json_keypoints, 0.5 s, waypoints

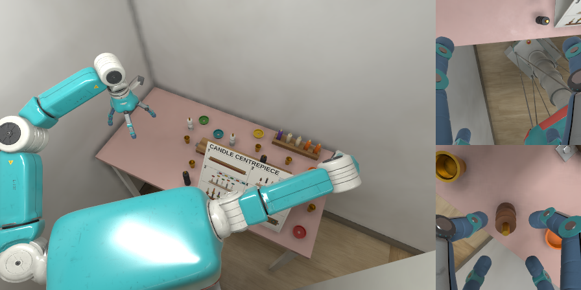R 165 -749 96, 1 1 -100, 76 -65 0, 58, tips 0 -36 123, 36 0 123, 0 36 123, -36 0 123. L 419 -23 485, 0 0 -100, 0 -100 0, 126, tips 0 73 123, 73 0 123, 0 -73 123, -73 0 123. Base. Camera -189 -175 1177, 53 -13 -84, -24 -97 0
{"right": {"points": [163.8, -750.3, 216.3, 135.3, -723.0, 96.4, 194.6, -774.1, 96.2], "thumb": [0.0, -35.8, 123.1], "index": [35.8, 0.0, 123.0], "middle": [0.0, 35.8, 123.2], "ring": [-35.6, 0.0, 123.5]}, "left": {"points": [418.9, -23.2, 604.7, 418.8, -96.3, 484.7, 418.8, 49.8, 484.6], "thumb": [0.0, 72.7, 123.1], "index": [72.8, 0.0, 123.1], "middle": [0.0, -72.8, 123.1], "ring": [-72.8, 0.0, 123.1]}, "base": [0.0, 0.0, 0.000]}

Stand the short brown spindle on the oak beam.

{"right": {"points": [161.0, -752.5, 186.6, 136.4, -728.7, 66.6, 187.9, -773.2, 66.5], "thumb": [0.0, -30.8, 123.1], "index": [30.8, 0.0, 123.0], "middle": [0.0, 30.8, 123.2], "ring": [-29.6, 0.0, 123.5]}, "left": {"points": [418.6, -23.3, 604.7, 418.7, -96.3, 484.7, 418.6, 49.8, 484.7]}, "base": [-0.3, 0.0, 0.000]}
